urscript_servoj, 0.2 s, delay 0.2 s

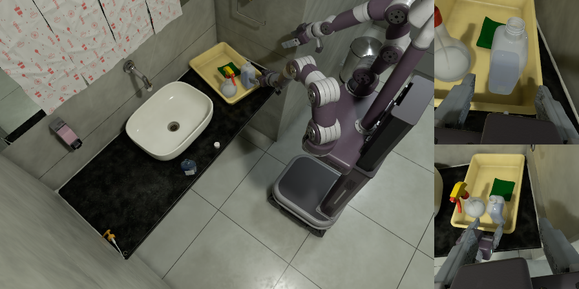R joints -4 -19 23 129 9 -1 -9, 440 -167 394, 74 4 -68, 6 -100 0, 80. L joints -34 29 62 65 27 -32 -13, 547 -80 144, 78 -24 -57, -29 -96 0, 78. Torso joints 717. Camera -66 916 1442, 35 -35 -87, -78 -63 -6
servoj([-0.0614, -0.3303, 0.4093, 2.2499, 0.1526, -0.0156, -0.1526]) # right
rq_move(38) # right
servoj([-0.6018, 0.4993, 1.0864, 1.1270, 0.4748, -0.5646, -0.2328]) # left
rq_move(42) # left
set_torso([0.717])

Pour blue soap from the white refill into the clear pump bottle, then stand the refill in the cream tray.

servoj([-0.0593, -0.3473, 0.4349, 2.2357, 0.1423, -0.0107, -0.1438]) # right
servoj([-0.6140, 0.4257, 1.1110, 1.1932, 0.4873, -0.5801, -0.2321]) # left
